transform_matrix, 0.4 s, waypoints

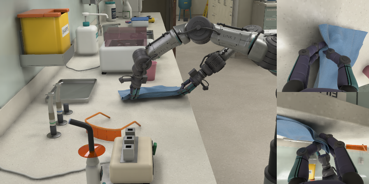R 343 237 25, 46 62 -64, -87 47 -16, 0, tips 0 -1 94, 8 0 98, -8 0 98. L 455 392 22, 40 -6 -92, 82 -44 38, 0, tips 0 3 94, 8 0 96, -8 0 96. Camera -462 1223 474, 69 -65 -33, -69 -72 -2
right matrix: -0.196 -0.869 0.455 0.343 -0.626 0.468 0.624 0.237 -0.755 -0.163 -0.635 0.025; gripper: 0.000; thumb: 0.000 -0.001 0.094; index: 0.008 0.000 0.098; middle: -0.008 0.000 0.098
left matrix: 0.422 0.815 0.397 0.455 0.898 -0.437 -0.057 0.392 0.127 0.380 -0.916 0.022; gripper: 0.000; thumb: 0.000 0.003 0.094; index: 0.008 0.000 0.096; middle: -0.008 0.000 0.096

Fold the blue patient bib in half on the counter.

right matrix: -0.205 -0.876 0.437 0.325 -0.587 0.467 0.661 0.250 -0.783 -0.121 -0.610 0.023; thumb: 0.000 0.026 0.069; index: 0.008 -0.028 0.074; middle: -0.008 -0.027 0.074
left matrix: 0.447 0.866 0.224 0.428 0.884 -0.465 0.035 0.414 0.134 0.182 -0.974 0.019; thumb: 0.000 -0.024 0.070; index: 0.008 0.024 0.077; middle: -0.008 0.024 0.077
